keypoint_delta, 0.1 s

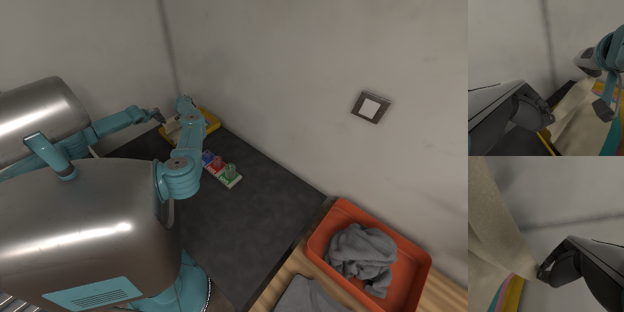R -230 788 1063, 43 77 47, -50 -23 83, 0, tips 15 39 124, 17 53 125, 6 44 67. L -373 781 912, 47 86 22, 38 3 -93, 0, tips 15 -39 123, 16 -54 124, 7 -45 63. Base. Camera 903, 1 76 65, 100 -1 0

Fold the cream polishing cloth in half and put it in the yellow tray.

R501503499t501502500i500497499m500500499 L500500499t501492497i501505498m500500500 B500500500
